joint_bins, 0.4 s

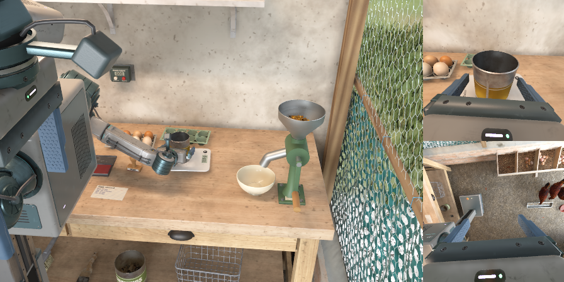R joints 11 145 78 -37 111 172, 353 -529 1644, 0 0 -100, 0 -100 0, 110. L joints -34 47 107 -33 -89 -68, 281 672 928, 13 95 -27, 99 -14 0, 110. Torso joints 876. Camera 546 -823 1897, -7 85 -53, 100 9 0

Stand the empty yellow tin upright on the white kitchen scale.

128 128 128 128 128 128 255 118 123 173 115 104 107 255 128
